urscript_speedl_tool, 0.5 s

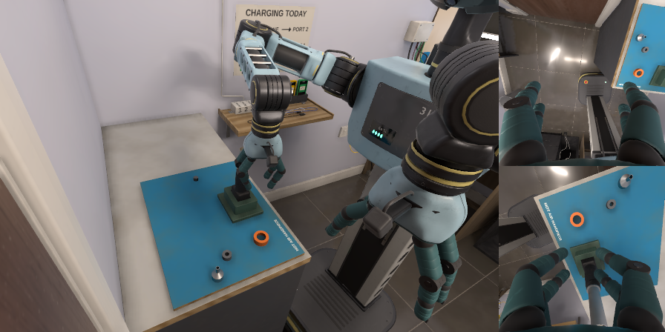R 52 407 496, -1 100 1, -98 -1 -18, 38, tips 19 -27 131, 19 27 131, -19 26 131, -19 -27 131. L 192 283 202, 0 100 0, -56 0 83, 112, tips 19 66 131, 19 -66 131, -19 -66 131, -19 66 131. Base. Camera 586, 4 59 80, 100 -7 0

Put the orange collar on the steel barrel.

speedl(in_tool([0.077, -0.016, 0.182, 0.02, 0.00, -0.34]), a=5) # right
rq_move(168) # right
set_thumb([0.000, 0.000, 0.000]) # right
set_index([0.000, 0.000, 0.000]) # right
set_middle([0.000, 0.000, 0.000]) # right
set_ring([0.000, 0.000, 0.000]) # right
speedl(in_tool([0.000, 0.000, 0.000, 0.00, 0.00, 0.00]), a=5) # left
rq_move(0) # left
set_thumb([0.000, 0.000, 0.000]) # left
set_index([0.000, 0.000, 0.000]) # left
set_middle([0.000, 0.000, 0.000]) # left
set_ring([0.000, 0.000, 0.000]) # left
set_base([0.000, 0.000, 0.000])
